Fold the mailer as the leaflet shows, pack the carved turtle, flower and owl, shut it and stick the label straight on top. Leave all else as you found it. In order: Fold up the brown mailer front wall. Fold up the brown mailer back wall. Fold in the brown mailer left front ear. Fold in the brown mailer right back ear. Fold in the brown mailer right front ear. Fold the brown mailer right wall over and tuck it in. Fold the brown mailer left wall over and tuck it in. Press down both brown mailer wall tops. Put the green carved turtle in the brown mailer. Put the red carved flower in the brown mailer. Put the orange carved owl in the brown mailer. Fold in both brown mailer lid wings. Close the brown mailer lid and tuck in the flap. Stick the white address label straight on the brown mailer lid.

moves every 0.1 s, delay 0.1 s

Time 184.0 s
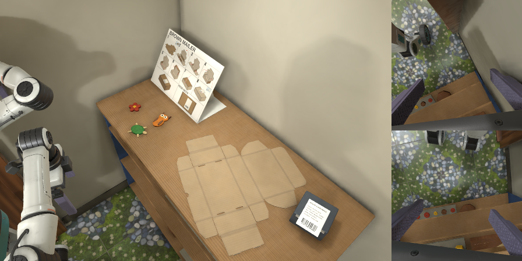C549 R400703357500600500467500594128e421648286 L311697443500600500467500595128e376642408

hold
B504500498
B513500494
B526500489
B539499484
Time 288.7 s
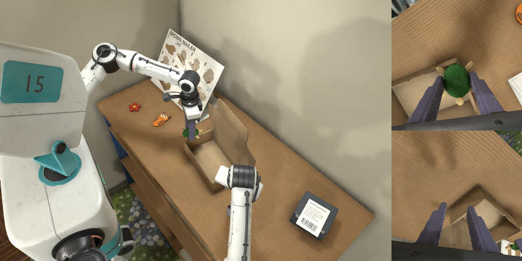C549 R533710366505592540410487541040e518675270 L499718434499600499468500595051e427641451

L541514493501484499500
L531525495501488499500
L517519498500493499500
L506507501
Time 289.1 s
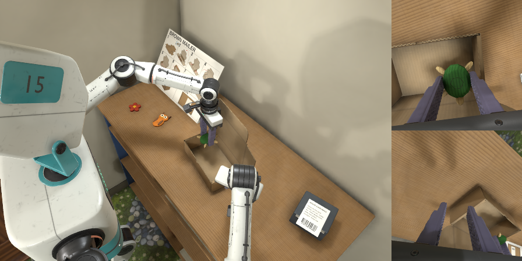C549 R533710366505592540410487541040e518675270 L513725431499600500451500587051e440648442

hold
hold
L500516501
L501532500
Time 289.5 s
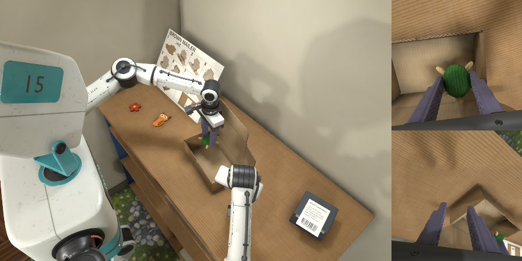C549 R533709366505591540410487541040e518675270 L513728432500600500451500587051e440649443

L501539500501499500500
L501536501e504515499
L500529500e503511499
L500520500500500499510
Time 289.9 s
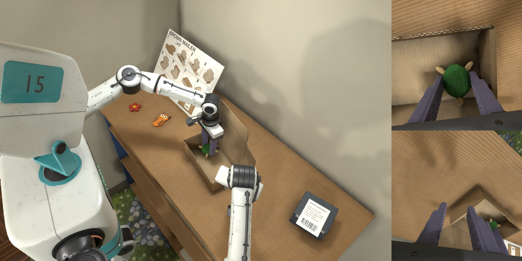C549 R533709366505591540410486541040e518675270 L514743432500600500450499587051e442656442

L500510500500500499509
hold
hold
hold
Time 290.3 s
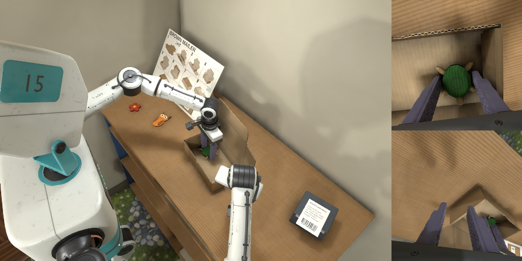C549 R533709366505591540410486541040e517675270 L514746432501600500450500587060e442657443

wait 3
L500476500
L500453501
L499444501e494472499
L495448503500500501503e492473499
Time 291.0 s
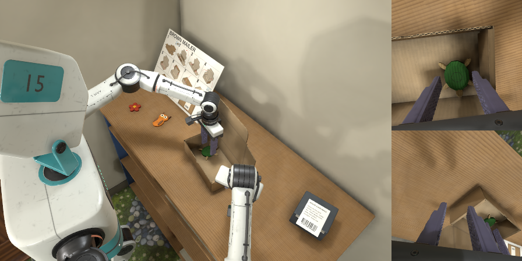C549 R533709366505591540410486541040e517675270 L514733432501600500450500586060e440649443

L482462514500499501500e481478512
L467478526499499501505e468484526
L459491533499499500500e461489531
L457498534500498500503
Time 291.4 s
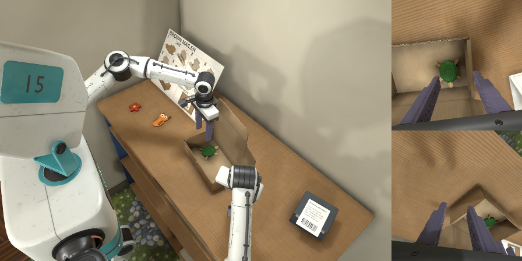C549 R533709366505591540410486541040e517675270 L504718440501600500449500586065e427642452

L456501534
L457500534500498501500
L456500534e457501520
L456500534500498501505e456503517
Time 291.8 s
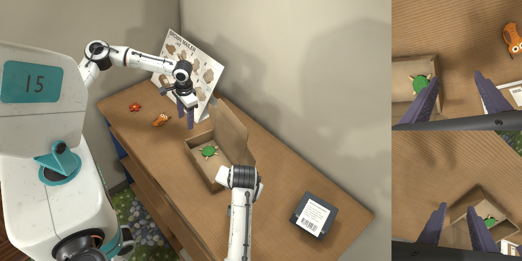C549 R533709366505591540410486541040e517675270 L484718454501600500446500584068e407642463

L457500534e456505514
L457501534500499501500e457507511
L457500534500498501500e457509509
L457500534500498501505e459512507
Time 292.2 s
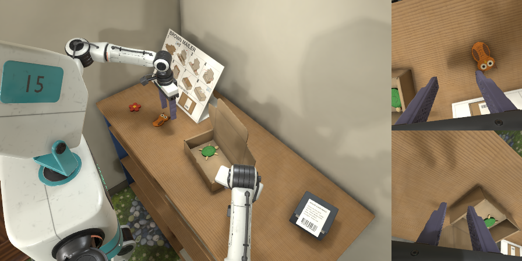C549 R533709366504591540410486541040e518675270 L465718468501600500445501583073e387645468

L457500534500498501500e459513504
L456500534501498501503e460513501
L456500534
L457500534500499500500
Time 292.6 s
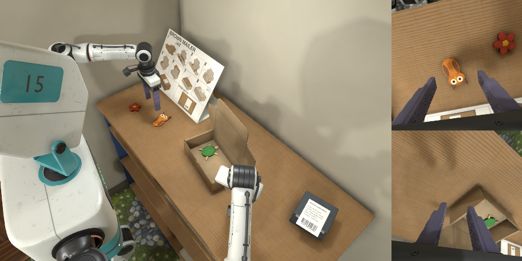C549 R533710366505591540410486541040e518675270 L446718483501600500442500582081e370651468

L457500535500498500500
L458503534500498501504
L466517527
L476533519501499501500
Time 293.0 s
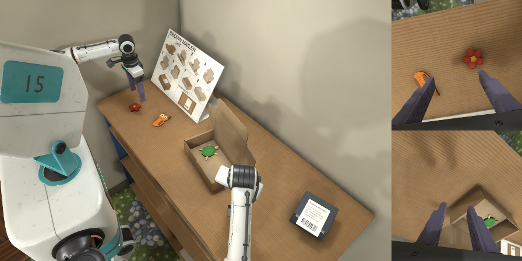C549 R533709366505591540410486541040e517675270 L427720497501600499441501580085e358660466

L487546510
L496549504
L500532500
hold
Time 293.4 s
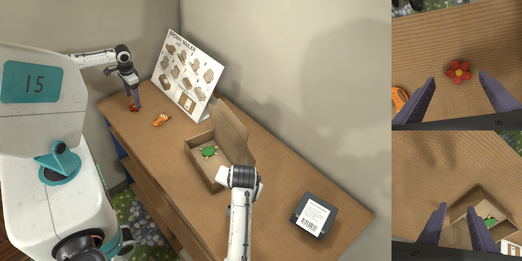C549 R533709366505591540410487541040e518675270 L422739501500600500440500580085e356663466

hold
hold
L500509501500498500500
L499517502500497500500
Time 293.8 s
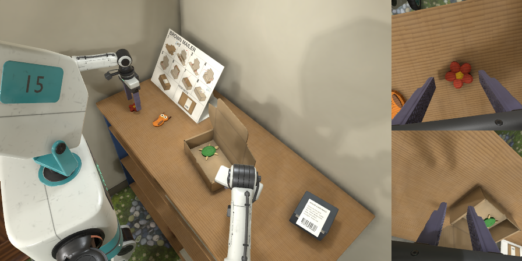C549 R533709366505591540410487541040e518675270 L422739501500600501440500580085e356663466

L499518502499497500500
L500513501
L500507500
hold
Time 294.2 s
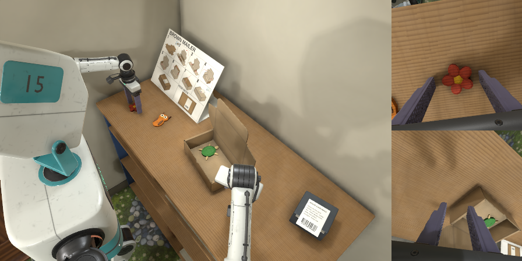C549 R533709366505591540410487541040e518675270 L422746501500600500437500578085e357664467

hold
L500499500501500500460
L501499500500500500460
L500500500500500500460
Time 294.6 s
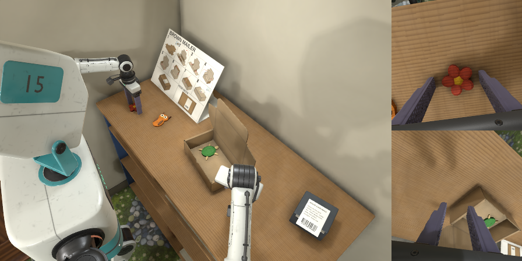C549 R533709366505591540410487541040e518675270 L422746501500600500437500578085e357664466

hold
L500500500500500500460
L500500500500500500460
L500500500500500500490
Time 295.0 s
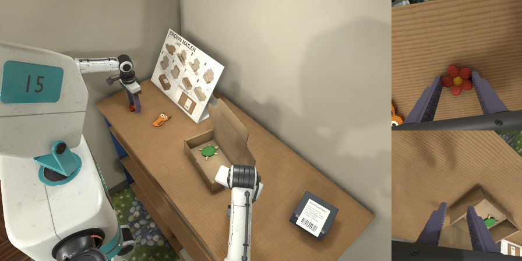C549 R533709366505591540410486541040e518675270 L422746501500600500437500578058e357664466

L500500500500500500490
L500500500500500500490
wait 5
L500476500
L500453500
L501443499
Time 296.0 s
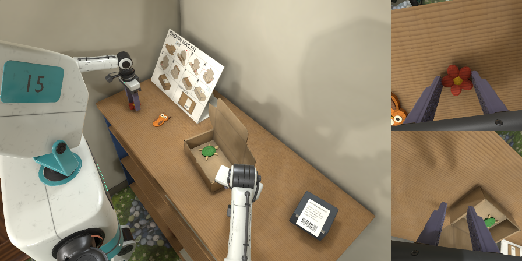C549 R533709366505591540410486541040e518675270 L422736501500600500437500578058e356664466

L504446496
L516460484500501500500
L528476471
L535490463500501501500
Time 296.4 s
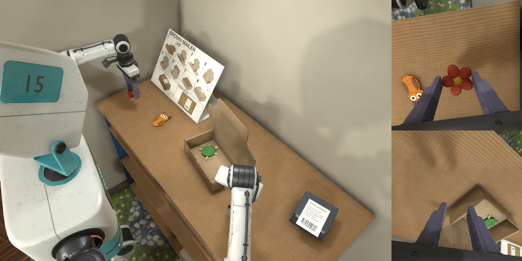C549 R533709366505591540410487541040e518675270 L429719495501600501438500578058e359660467

L538498461
L539500460499501500500
L539500460499502499500
L539500459
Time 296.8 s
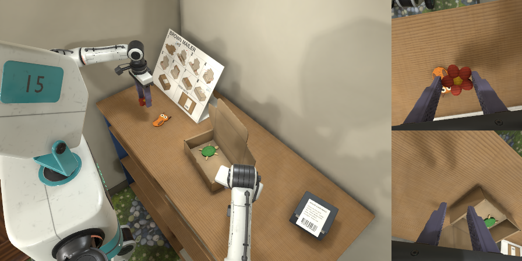C549 R533709366505592540410487541040e518675270 L446718478500600501439499579058e372655469

L538500459499501499500e535486500
L538500460e537486498
L539500461500501499500e541486495
L539500460
